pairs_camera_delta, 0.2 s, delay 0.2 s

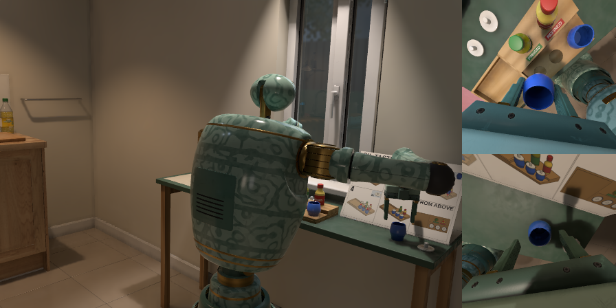R 603 228 1446, -4 98 17, 97 8 -23, 78. L 248 99 1719, -2 98 19, -22 18 -96, 56. Base. Camera 1314, 3 -98 -17

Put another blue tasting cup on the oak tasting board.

R: position x=+0 y=+0 z=+0 | L: position x=-9 y=+72 z=+10 rotation rx=-0.3 ry=+0.6 rz=+0.6 grip=-7 | base forward=+0 left=+0 turn_left=+0.0
